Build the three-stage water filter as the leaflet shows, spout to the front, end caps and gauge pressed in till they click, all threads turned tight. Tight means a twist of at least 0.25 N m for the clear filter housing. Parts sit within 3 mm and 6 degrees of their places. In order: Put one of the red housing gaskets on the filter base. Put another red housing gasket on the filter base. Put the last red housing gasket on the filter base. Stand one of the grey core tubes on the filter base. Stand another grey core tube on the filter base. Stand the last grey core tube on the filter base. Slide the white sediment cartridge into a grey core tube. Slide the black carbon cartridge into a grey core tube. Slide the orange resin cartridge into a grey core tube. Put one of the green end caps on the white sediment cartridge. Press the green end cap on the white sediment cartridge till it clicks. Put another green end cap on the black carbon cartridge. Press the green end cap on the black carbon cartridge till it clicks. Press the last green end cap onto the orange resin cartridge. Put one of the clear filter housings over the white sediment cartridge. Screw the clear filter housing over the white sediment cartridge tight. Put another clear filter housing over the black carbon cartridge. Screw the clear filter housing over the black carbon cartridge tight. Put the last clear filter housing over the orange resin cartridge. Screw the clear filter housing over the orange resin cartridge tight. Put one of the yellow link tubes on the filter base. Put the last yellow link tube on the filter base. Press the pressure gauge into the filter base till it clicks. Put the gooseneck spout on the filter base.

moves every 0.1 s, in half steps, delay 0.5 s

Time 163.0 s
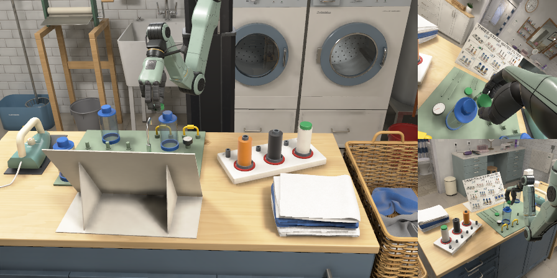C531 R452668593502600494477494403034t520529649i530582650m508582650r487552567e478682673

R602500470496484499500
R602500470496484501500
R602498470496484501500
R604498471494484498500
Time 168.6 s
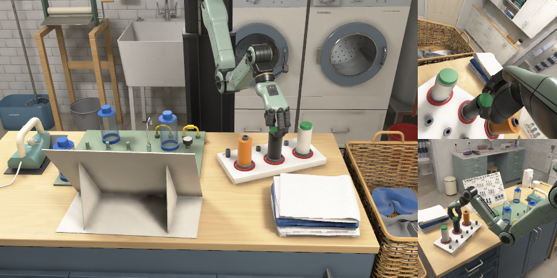C531 R552680563499600498530498405030t519531648i532581650m508579647r487552567e517674657

hold
hold
R500504500503502499500t503525493i498488497m499489497
R500500500503504499500t501509498i499496499m500496499
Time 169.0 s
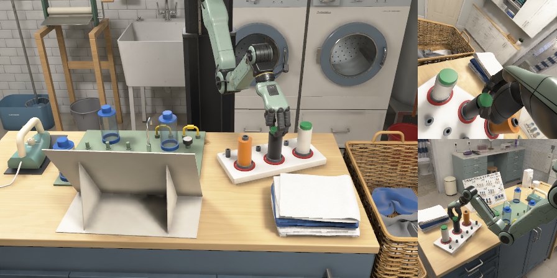C531 R552680563499600499530499405030t519531648i532581650m508580648r487552567e517674656

R500500500500504500500t500499500i500501500m501500500
R500502500500504500500m501500500
Ri500501500m500501500
R500500500500504500500t500501500i500501500
Rt500498500i500503500m500503500
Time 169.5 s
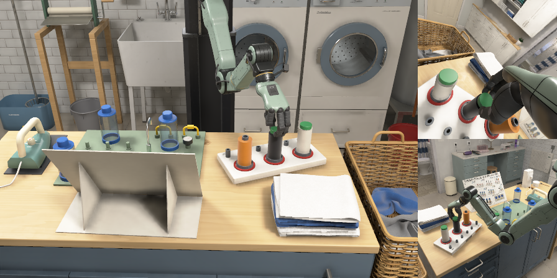C531 R552680563499600499529499404030t519531648i532581650m508580648r487552567e517674656

Rt500494500i500506500m500508500r500499504
Rt501489500i499509500m500514501r500498506
Rt501492500i499508500r500499506
Rm500504501r500499507
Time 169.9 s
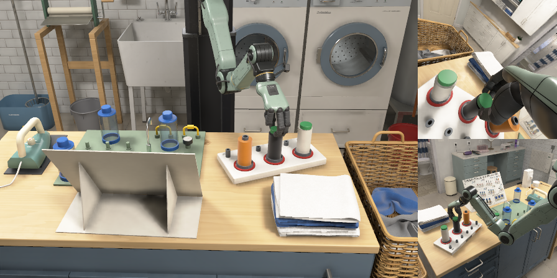C531 R552680563499600499527499404035t519528649i532583650m509581649r487552567e518674656

Rr500499506
R500496500r500499505
R500484500
R500472500t500501500
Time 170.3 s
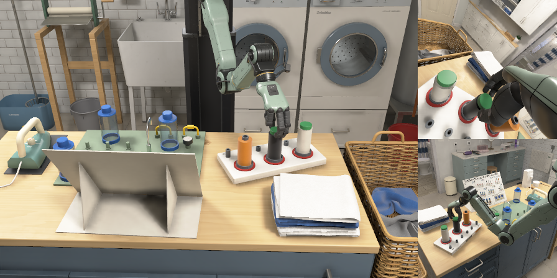C531 R552680563499600499525499403048t519522649i532589650m508590649r487550571e518674656

R500472500502496501500
R500478500502494501500
R500488500500492500500
R500496500501490498500
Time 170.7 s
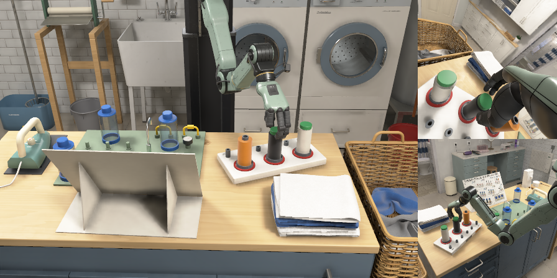C531 R552679563499600499525499403057t519518649i531594650m508594650r487549579e518674656

R500500500501488498500
R500500500501488498500
R500500500501488498500
R500500500500490500500
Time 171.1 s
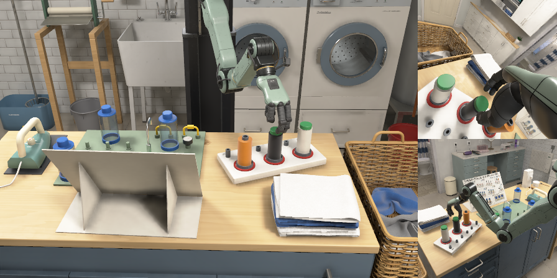C531 R553674563499600500528500404056t519519649i531594650m508594650r487549580e519672653

R500500500500496500500
R500500500
hold
hold
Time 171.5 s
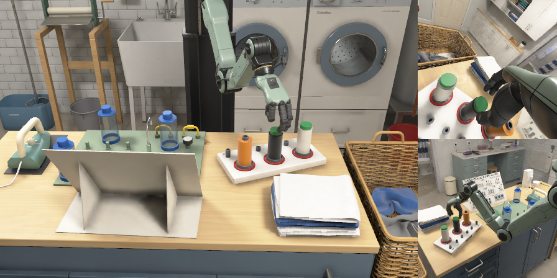C531 R553674563500600500536500407056t519519649i531594650m508594650r487549580e517671652

Rt500502500i500497500m500497500
Rt500505500i500495500m500495500
Ri500495500m500495500
Rt500504500i500495500m500495500
Rt500504500i500495500m500495500
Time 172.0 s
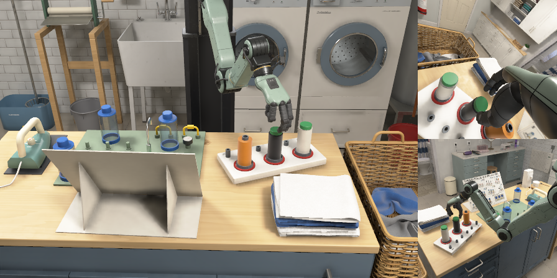C531 R553674563500600500540500408056t519519649i531594650m508594650r487549580e517671652

Rt500504500i500495500m500495500
Rt500504500i500495500m500495500
Rt500504500i500495500m500495500
Rt500504500i500495500m500495500
Rt500504500i500495500m500495500
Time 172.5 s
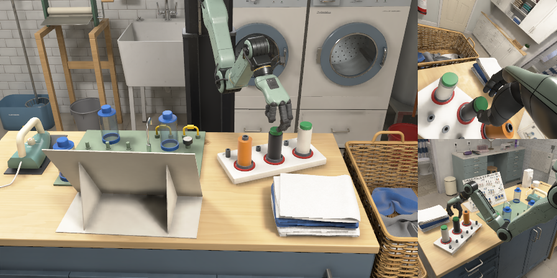C531 R553674563500600500539500408046t520523649i531588650m508588650r487549580e517671652

Rt500504500i500495500m500495500
Rt500505500i500495500m500495500
Rt500505500i500495500m500495500
Rt500505500i500495500m500495500
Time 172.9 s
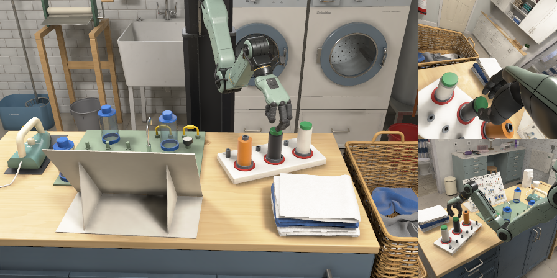C531 R553674563500600500539500408034t520528649i531581650m508581650r487549580e517671652

Rt499505500i500494500m500495500
Rt499505500m500496500
Rt500505500
Rt500505500
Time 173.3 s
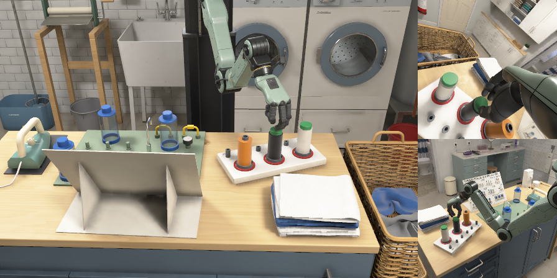C531 R553674563500600500539500408023t520533649i531575650m508575650r487549580e517671652

Rt500503499i499498499m500498499
Rt500501500i500501500m500501500
Rt500501500i500501500m500501500
Ri500501500m500501500
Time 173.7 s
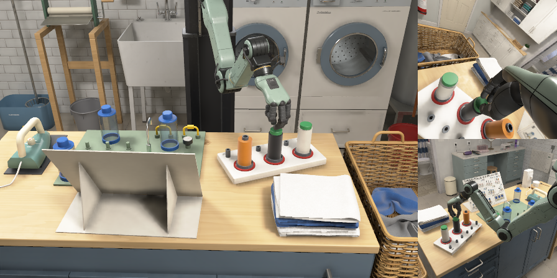C531 R553674563500600500539500408010t519539649i531568650m508569650r487549580e517671652

hold
hold
R500508500
R500514500
R500518500
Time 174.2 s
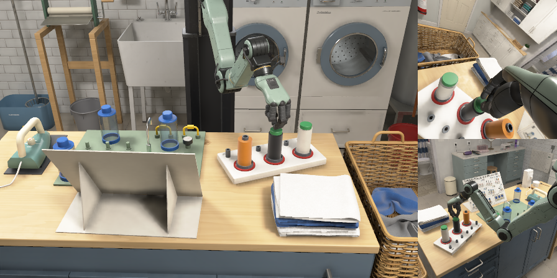C531 R553674563500600500539500408005t520544649i531568650m508568650r487549580e517671652

R500518500
R500522500
R500530500
R500536500m500500501
R500540500
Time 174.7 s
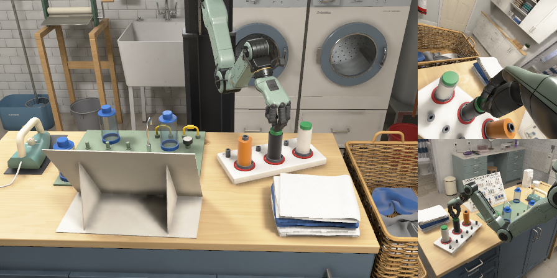C531 R553675563500600500539500408004t520545649i530568650m508568650r487549580e516672652

R501542498t500502499
Rt500506498i500498499m500498499r500500497
Rt501508498i500497499m500497499
R500540500t501511497i499496499m500496498r500500496
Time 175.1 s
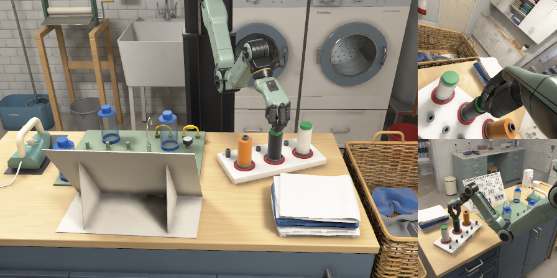C531 R553676563501600499539499408004t520545648i530568649m508568649r487549580e516672653

R499526497t501512497i499495499m499496499r500500497
R499510496m500498499r500500497
R501496498t501505499i500499500r500500497
R500484500t501502500r500500497
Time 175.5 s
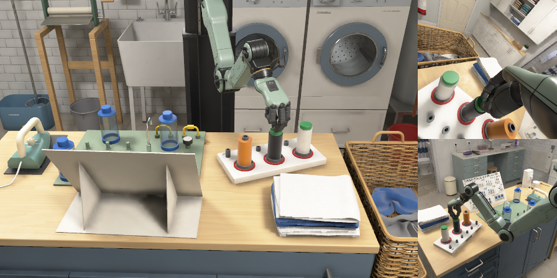C531 R553676563501600499540498408003t519545648i531568649m508567649r487549578e516672653

R499482502t500499500i500500501m500500501r500501497
Rt499493502i501503501m500503502r500499507
Rr500499507
Rr500500507
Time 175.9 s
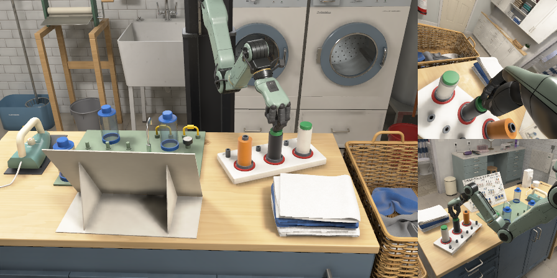C531 R553676563500600500540500408000t520552646i530564649m508564648r487549574e516672653

Rm500501500
hold
hold
R484480490500494500500t501496500i500503500m500503500
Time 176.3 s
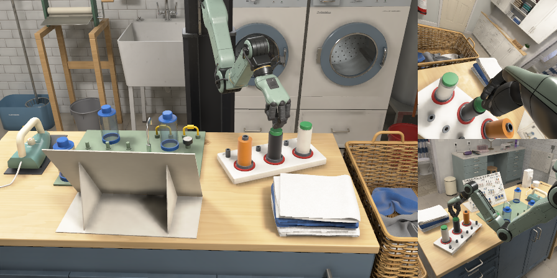C531 R553673563500600500539500408000t519548648i531566650m508566649r487548576e517671652

R467466478500488500500t501493500i500506500m500507500
R439480462502480501500t500490500i500509500m500510500
R416504449503472499500t500489500i500510500m500511500
R404516447503468499500t500489500i500511500m500510500
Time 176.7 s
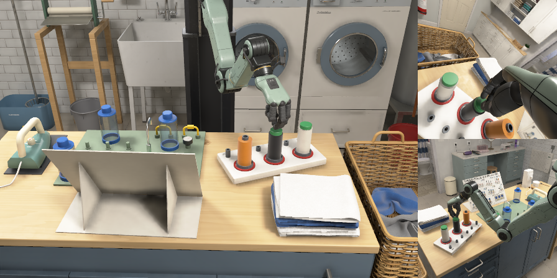C531 R553674563500600500539500408003t519545649i531568650m508567650r487549580e517671652

R400522454503466499500t500489500i500511500m500510500
R399526462504464499500t500489500i500511500m500510500
R398528471504464499500t500489500i500511500m500511500
R396532476503464497500t500491500i500509500m500509500
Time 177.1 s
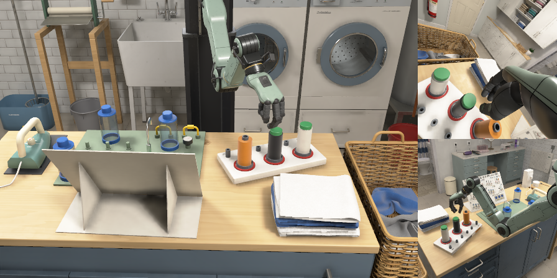C531 R543670557500600501550501413020t519537649i531575650m508576650r487549580e513668646

R396536483503464497500
R395538491504464499500
R399540498504466499500
R404542502503468497500
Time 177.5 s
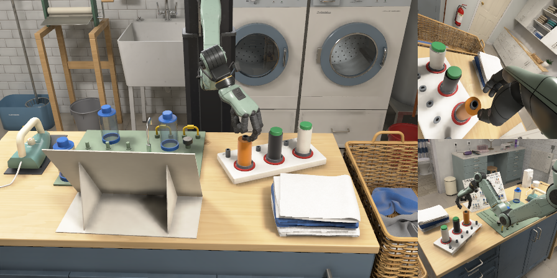C531 R521675547500600504572503430048t519523649i531590650m508589650r487549580e499661638

R408544508503470497500
R409542517501470498500
R409540525501470498500
R409534536500470500500
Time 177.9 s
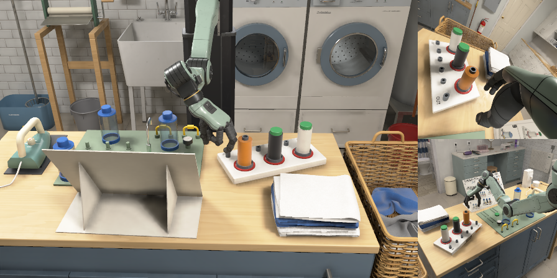C531 R498683545500600508588503453061t519516649i531597650m508597650r487549580e486653631

R409530549498470499500
R414528559498472499500
R421528561497474501500
R443532548497482501500
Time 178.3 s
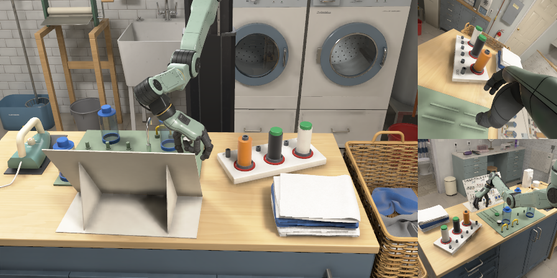C531 R478693548501600509597501475062t519516649i531597650m508597650r487549580e474643627

R472538526500490500500
R490530511
hold
R502502501499500502500
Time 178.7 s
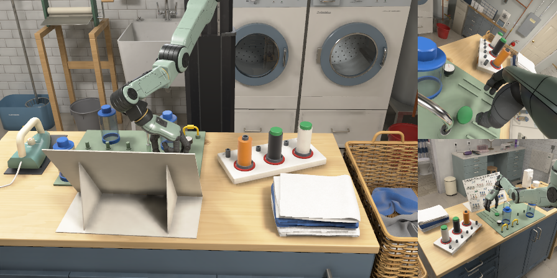C531 R458699559501600508600500497062t519516649i531597650m508597650r487549580e463638627

hold
hold
hold
R501510498t500503500i500499500
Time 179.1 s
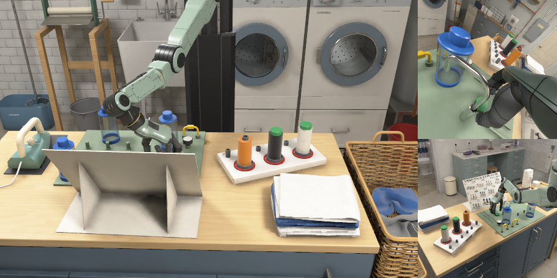C531 R452706564500600507600499504062t519516649i531597650m508597650r487549580e459638630

R501520498t500506500i500496500m500496500
R500524500t500506500i500495500m500495500
R500522500t500505500i500495500m500495500
R500514500t500504500i500495500m500495500
